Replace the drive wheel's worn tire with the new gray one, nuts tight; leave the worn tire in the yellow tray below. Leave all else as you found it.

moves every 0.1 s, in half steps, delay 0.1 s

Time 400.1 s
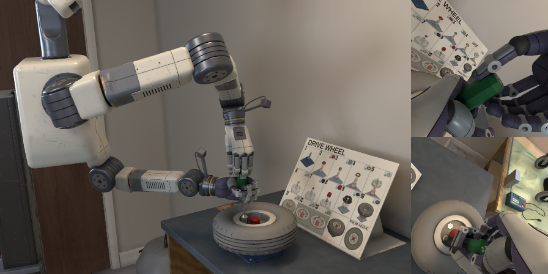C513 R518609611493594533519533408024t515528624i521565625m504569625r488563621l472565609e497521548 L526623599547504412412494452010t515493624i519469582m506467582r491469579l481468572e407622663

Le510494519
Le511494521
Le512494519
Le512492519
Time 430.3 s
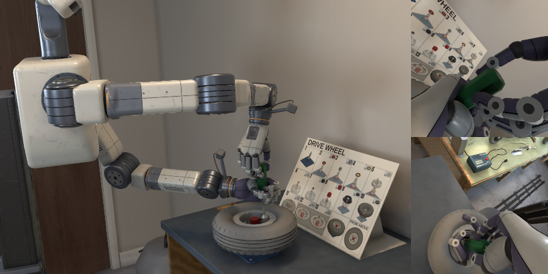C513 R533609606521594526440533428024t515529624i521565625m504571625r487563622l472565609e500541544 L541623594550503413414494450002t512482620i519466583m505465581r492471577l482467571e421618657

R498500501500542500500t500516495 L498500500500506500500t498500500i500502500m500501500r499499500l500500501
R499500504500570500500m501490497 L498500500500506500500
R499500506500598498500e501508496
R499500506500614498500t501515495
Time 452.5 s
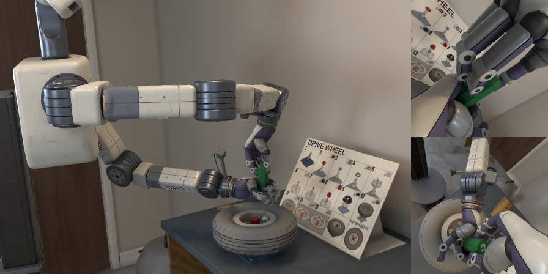C513 R533609607515594469457534584025t516529624i522568625m503570626r487563621l473565609e500542534 L540623594547503412412494453000t510482620i519469583m506467582r491470578l482467571e423618660

R509500498499620498500t501519494m501489497e496470468
R507500498499622498500t501518494i499488497e496472474
R505500495499620498500i499489497m501490497
R505500495498620500500e496464491
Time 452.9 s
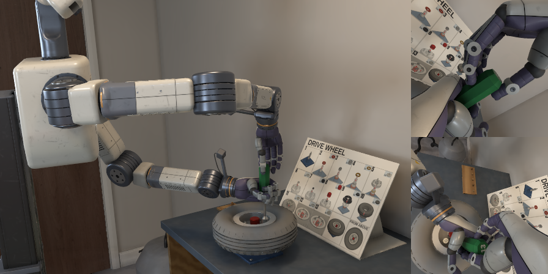C513 R533609607488594468534534588025t515528624i521567625m504569626r487563621l473565609e499537528 L540623594547503412412494453000t510482620i519469583m506467582r491470578l482467571e423618660

R505500495500620500500t501520494i499488497
R503500497500622500500t502522493i499487497e499464512
R501500496498620500500
R501500496498620501500t501516496i499491498m500491498
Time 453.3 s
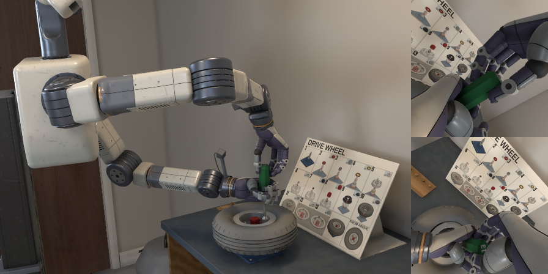C513 R533609607468594488588534534025t515528624i521567625m504569626r487563621l473565609e499531529 L540623594547503412412494453000t510482620i519469583m506467582r491470578l482467571e422617660

R501500494500620502500t501514496m500492497e501484529
R500500494500622500500i500492498
R498500493500622500500t501514496e502490540
R497500495500620500500
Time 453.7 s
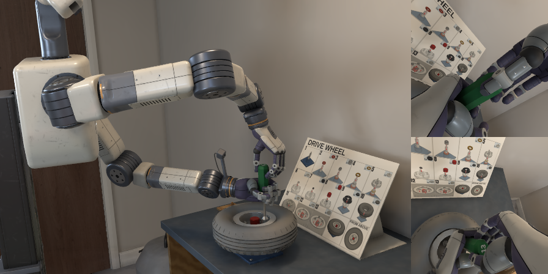C513 R533609606470594516584534458025t515527624i522567625m503568625r487563621l473565609e499528535 L540623594547503412412494453000t510482620i519469583m506467582r491470578l482467571e422617660

R495500495500622502500i499492498m501493498
R495500497500620502500t501517495i499491497m501492497e503510538
R494500499500618500500t501515496i499492498m501493498
R494500500500612500500e501510529
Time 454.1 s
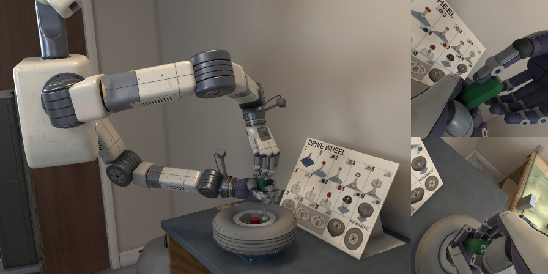C513 R533609606491594533525534409025t515527624i521567625m504568625r487563621l473565609e499530542 L540623594547503412412494453000t510482620i519469583m506467582r491470578l482467571e422617660

R496500501500574500500t501516496i499491498m500492498
R498500500500530500500t501516495m500492497
R500500500
hold
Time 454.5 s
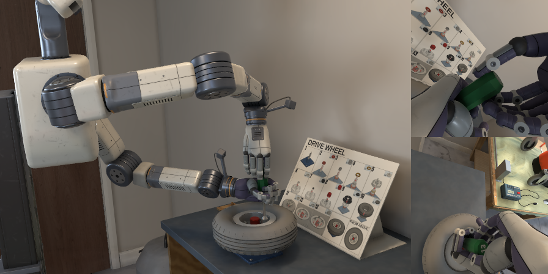C513 R533609606503594533494534406025t515527624i521567625m503568625r487563621l473565609e499531545 L540623594547503412412494453000t510482620i519469583m506467582r491470578l482467571e422617660

hold
hold
Rt501518495
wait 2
R502500500500498500500t500509498i500495499m500496499
R501500502500492500500t500499500i500499500m500499500
R501500502502472500500t500498500i500502500m500502500r500502500l500502500
